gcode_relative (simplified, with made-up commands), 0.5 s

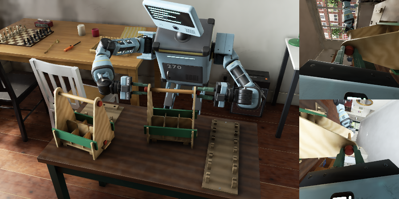R 619 -95 279, -12 99 -1, -40 -4 91, 27. L 589 167 280, 12 -99 4, 18 -2 -98, 27. Base. Camera 1741 263 1010, -79 -24 -56, -27 96 -2

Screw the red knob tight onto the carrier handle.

T1 G91 G1 X-0.7 Y0.0 Z0.0 A0.2 B-0.7 C0.0 S42.1
T2 G91 G1 X0.4 Y0.1 Z-0.4 A0.5 B1.1 C0.0 S42.0
